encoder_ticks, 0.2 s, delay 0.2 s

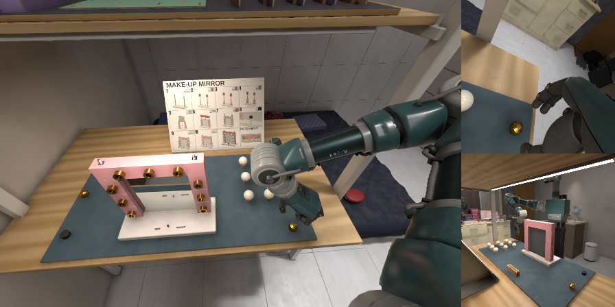R joints 116 56 -135 133 -89 100 10, 321 -277 107, 1 0 -100, -48 -88 0, 51, tips 15 14 124, 23 80 126, 7 79 125, -10 40 66, -21 39 60. Torso joints 648. Base. Head -17 45. Camera 130 -29 592, 68 -21 -71, -29 -96 0
3373,2689,513,3561,1036,3191,2161,51,15,14,124,23,80,126,7,79,125,-10,40,66,-21,39,60,648,0,0,2048,1853,2557

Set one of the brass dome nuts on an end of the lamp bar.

3297,2726,526,3534,996,3184,2178,51,14,14,124,23,79,125,6,80,125,-10,40,66,-21,40,60,648,0,0,2048,1853,2557
